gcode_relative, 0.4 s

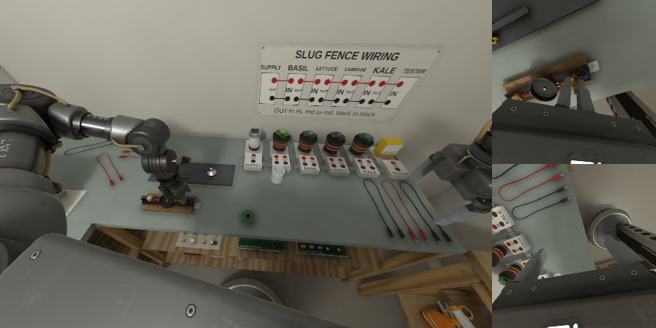R 429 -354 271, 0 0 -100, -100 -7 0, 110. L 376 336 59, 0 0 -100, -41 -91 0, 12. Base. Camera 126 20 616, 64 16 -75, 24 -97 0

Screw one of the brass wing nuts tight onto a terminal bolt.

T2 G91 G1 X0.1 Y0.1 Z0.4 A-0.1 B0.0 C-13.9 S37.1
